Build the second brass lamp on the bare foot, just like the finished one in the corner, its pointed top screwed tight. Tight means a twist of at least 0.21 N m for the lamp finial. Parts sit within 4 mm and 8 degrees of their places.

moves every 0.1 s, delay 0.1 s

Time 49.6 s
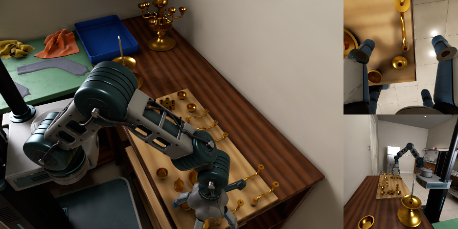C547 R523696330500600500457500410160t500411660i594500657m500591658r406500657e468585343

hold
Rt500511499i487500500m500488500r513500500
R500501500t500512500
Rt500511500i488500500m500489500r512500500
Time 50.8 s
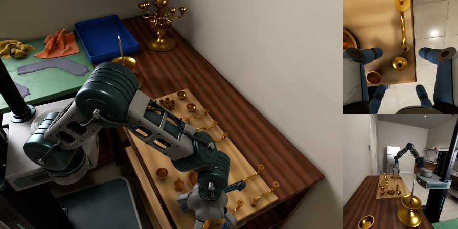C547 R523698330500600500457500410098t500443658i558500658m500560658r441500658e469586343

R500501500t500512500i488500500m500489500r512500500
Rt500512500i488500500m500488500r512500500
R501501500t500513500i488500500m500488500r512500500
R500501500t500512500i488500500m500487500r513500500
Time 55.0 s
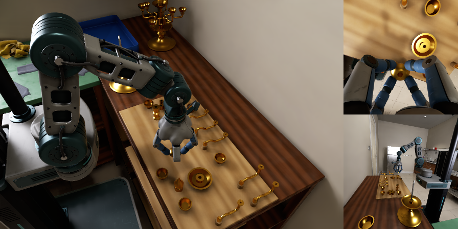C547 R499676382500600500510500401033t500474656i525500657m500525656r473500657e443569362

R478486548501486501500
R478485549500486501500
R478486549500487501500
R478486549500487500500
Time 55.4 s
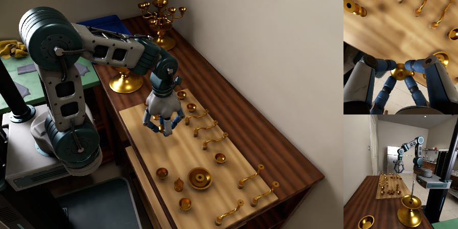C547 R490670403500600500530500405032t500474656i525500657m500525656r473500657e440568366

R478485548501487500500
R478485548501487501500
R478485549500487501500i458501470m501458470r543501470
R478486549500486500500
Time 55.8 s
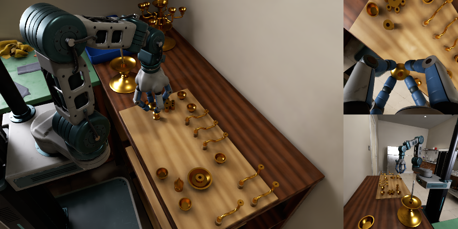C547 R480664423500600500548500412032t500474656i525500657m500525656r473500657e443568372

R478486549500486500500
R478486548500487500500
R478486548501487501500
R477485549501487501500i458501470m501458470r543501470
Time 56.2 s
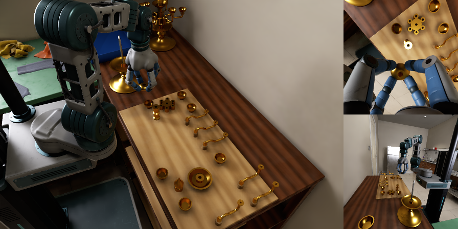C547 R471658444500600500564499423032t500474656i525500657m500525656r473500657e446568383

R478485548500487500500i458501470m501458470r543501470
R478486549500487500500i458501470m501458470r543501470e504506535
R478486549500487500500i458501470m501458470r543501470e503507537
R478485548501486500500i458501470m501458470r543502470e502507538
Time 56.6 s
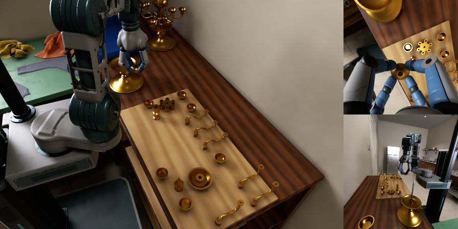C547 R461652465500600500578500437032t500474656i525500657m500525656r473500657e448570399

R478485548501486500500i458502470m501458470r543502470e500507540
R478486548500487500500i458502470m501458470r543502470
R478486548500487500500i458502470m502458470r542502470
R478487548501487500500i458502470m502458470r542502470
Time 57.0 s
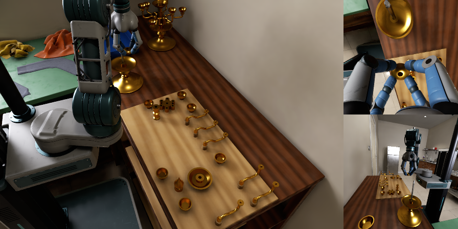C547 R452645486500600499589500454032t500474656i525500657m500525656r474500657e447573417

R478487547501487500500i458502470m502458470r542502470
R481489542501489500500i458502470m502458470r542502471
R484492535501493500500i458502470m502458470r542502471
R489497523501497500500i458502470m502458470r542502471
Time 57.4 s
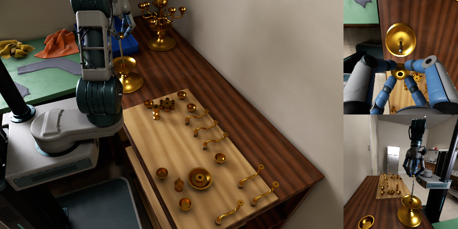C547 R444640505500600500595500470032t500475656i525500657m500525656r474500656e444577434

R494503511i458502470m502458470r542502471
R499505503i458502470m502458470r542502471
R500503500i458502470m502458470r542502471
R500500500500499500500i458502470m502458470r542502471
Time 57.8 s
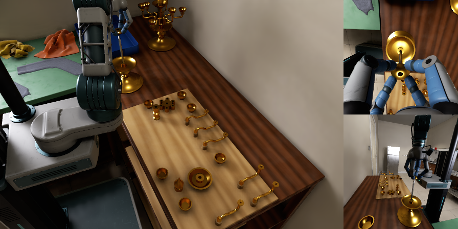C547 R441641509500600500596500471031t500475656i525500657m500525656r474500656e443578437

Ri458502470m502458470r542502471
R500500500500500500500i458502470m502458470r542502471
Rt500528484i458502470m502458470r542502471
R500501500i458502470m502458470r542502471
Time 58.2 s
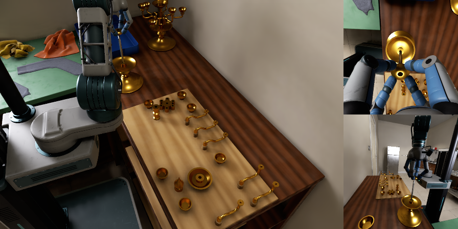C547 R441642509500600500596500472031t500475656i525500657m500525656r474500656e443579437

R499503501501500500500i458502469m502458469r542502470
R499505501i458502469m502458469r542502471
R499505500501500500500i458502469m502458469r542502471
R500504500i458502469m502458469r542502471
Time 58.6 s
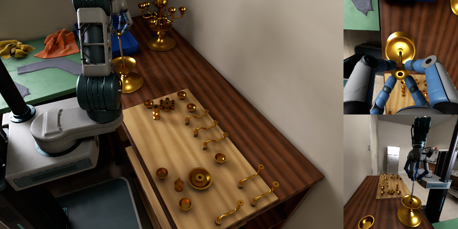C547 R441643510500600501596501472031t500474656i525500656m500525656r474500656e443579437

R500504500i458502469m502458469r542502471
R500504500i458502469m502458469r542502471
R500505500i458502469m502458469r542502471
R500505499i458502469m502458469r542502471
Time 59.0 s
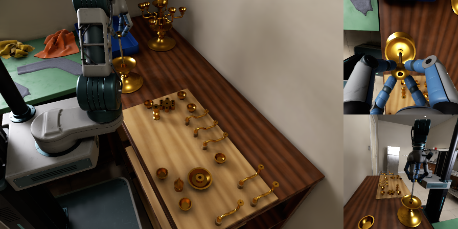C547 R441646510500600502596501472031t500474656i524500656m500525656r474500656e443579437

R500504499i458502469m502458469r542502471
R500504500i458502469m503458469r542502471
R500504500i458502469m503458469r542502471
R500505500i458502469m503458469r542502471
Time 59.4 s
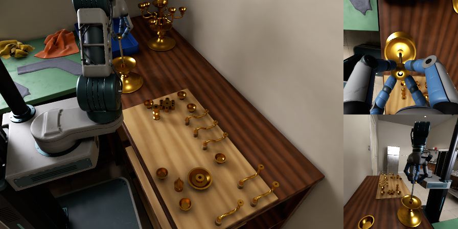C547 R441648510500600501596501471031t500475656i524500656m500525656r474500656e443579437

R500504500i458502469m503458469r542502471
R499503500i458502469m503458469r542502471
Ri458502469m503458469r542502471
Ri458502469m503458469r542503471
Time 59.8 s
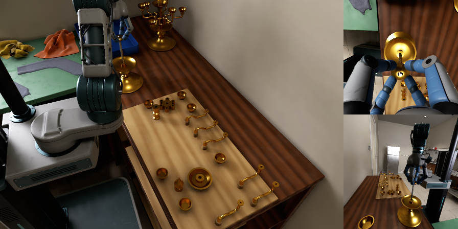C547 R441649510500600501596501472031t500475656i524500656m500525656r474500656e443579437

R500499500i458502469m503458469r542503471
Ri458502469m503458469r542503471
R500503500i458502469m503458469r541503471
R500510500i458503469m503457469r541503472
R500519500i458503469m503457469r541503472
R499525500i458503469m503457469r541503472
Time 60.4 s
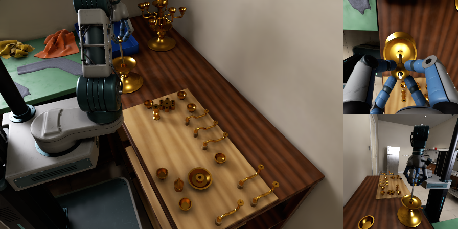C547 R441653510500600501596501472031t500475655i524500656m500525656r474500656e443580437

R499530500i458503469m503457469r541503472
R499532500t500519489i470500478m500469477r532500477e501512503
R499540499t500513493i476500482m500475481r527500480e500512506
R500539499e500510506
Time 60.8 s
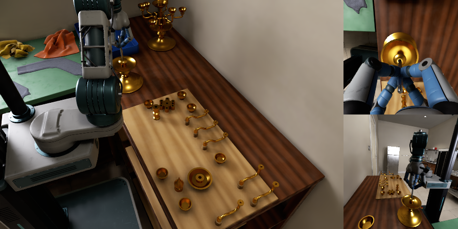C547 R441663510500600503596501471003t500489649i509500649m500511650r487500650e444583438

R500530499
R500522499
R499518499
hold
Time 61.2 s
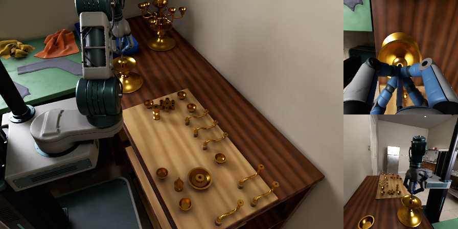C547 R441669510500600502596501471003t500489649i509500649m500511650r487500650e444584439

hold
R500500501500500500500
hold
hold
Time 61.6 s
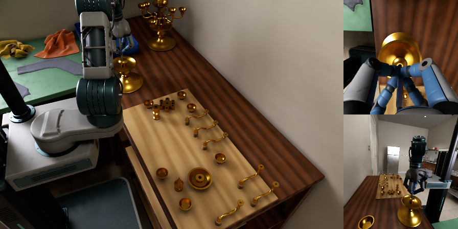C547 R441669510500600502596501471003t500489649i509500649m500511650r487500650e444584439

hold
R500500500
hold
hold
hold
R500499500
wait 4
R500500500t500508496i486500491m500484490r517500490
Rt500501499i499500499m500498499r502500499
Rt500498500i502500500m500502500r498500500
Rt500496500i504500500m500504500r496500500
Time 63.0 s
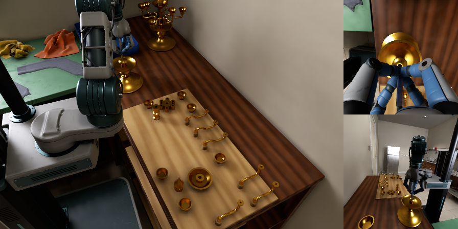C547 R441668510500600503596501471006t500488650i511500650m500513651r485500651e444584439

Rt500489503i512500503m500511502r490500502
Rt500483505i517500505m500518504r483500504
Rt500485506i517500506m500516505r485500505
Rt500490504i513500505m500511504r490500504
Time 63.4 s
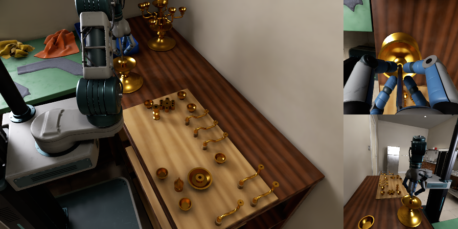C547 R441669510500600503596501471040t500470655i527500655m500529655r470500655e444584439

Rt500494502i508500503m500506503r495500502
Rt500497501i505500502r497500501
R500501500t500498501m500502501r498500501
R500503499499500500500t500499501
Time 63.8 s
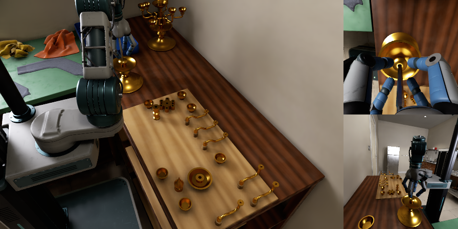C547 R441669510500600503596501471048t500466657i533500657m500533657r466500657e444584439

R500498498
R500485499i501500500m500501500
R507479493500496500500
R521487482500489500500
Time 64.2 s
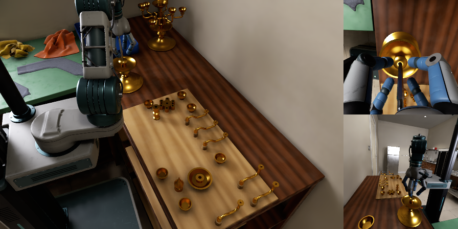C547 R442664509500600502596501473049t500466658i534500657m500534657r466500657e444582437

R532501472500484500500
R536514467499481500500
R536523467499479500500
R536526468500479500500
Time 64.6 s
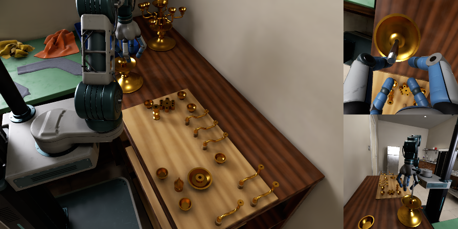C547 R458670494499600501600501504049t500466658i534500657m500534657r466500657e450580427

R536527468500479500500
R535528468500479499500
R535529469499479499500
R535528469499479499500
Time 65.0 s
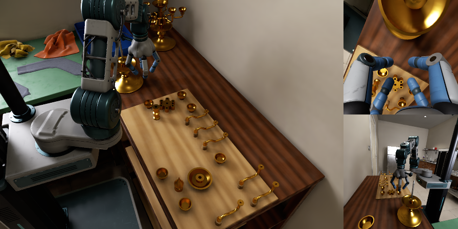C547 R473682481500600500594500535049t500466658i534500657m500534657r466500657e455581421

R535528468500479500500e516509489
R535527469500479500500e516511488
R532525471500481500500
R527522476500484499500
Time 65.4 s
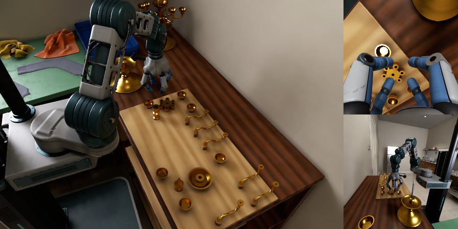C547 R486692469499600500582500558049t500466658i534500657m500534657r466500657e462585416

R521517481500488499500
R515512486500493499500
R510508491
hold
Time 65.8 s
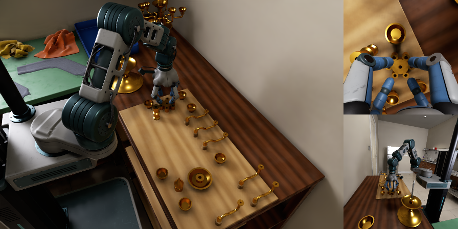C547 R493698463500600500574500567049t500466658i534500657m500534657r466500657e466587415

R501500499
hold
hold
R500505500t500495500i505500500m500505500r495500500
R500511500500499500500t500483500i517500500m500517500r483500500
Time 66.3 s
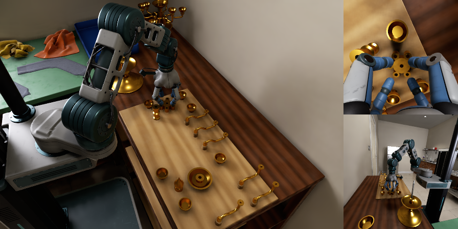C547 R493698463500600500574499567050t500466658i535500657m500534657r465500657e466587415

R500516501t500482500i518500500m500518500r482500500
R500517501m500514500r486500500
R500514500t500494500
R500509499
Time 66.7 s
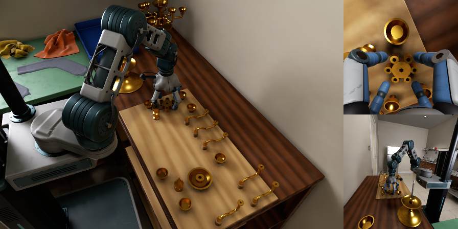C547 R493705463500600500574500568085t500448658i552500658m500551657r448500658e467590418

R500504499500500500500t500498500m500502500
R500502500
hold
hold
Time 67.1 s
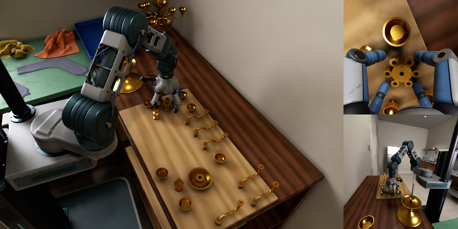C547 R493707463500600500574500568088t500445658i553500657m500553657r447500658e468591418

hold
Rt500505500i495500500m500495500r505500500
hold
Rt500505500i495500500r505500500
Rt500505500i495500500m500495500r505500500
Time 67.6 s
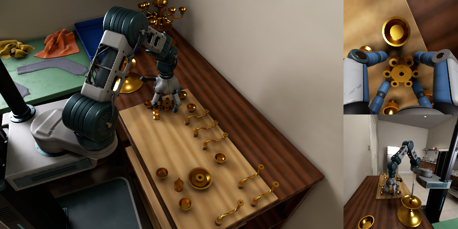C547 R493707463500600500574500568080t500450658i549500658m500549657r451500658e468591418

Rt500505500i495500500m500495500r505500500
Rt500505500i495500500m500495500r506500500
Rt500506500i501500500m500501500r506500500
Rt500506500i501500500m500501500r506500500
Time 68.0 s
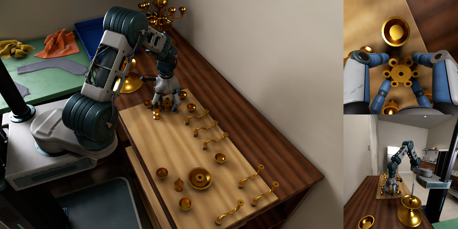C547 R493707463500600500574500568071t500456658i546500658m500546657r456500658e468591418

Rt500506498i490500498m500490498r509500498
Rt500517494i468500490m500469490r527500490
Rt500527488i452500478m500453479r542500479
Rt500531486i450500473m500450474r546500474
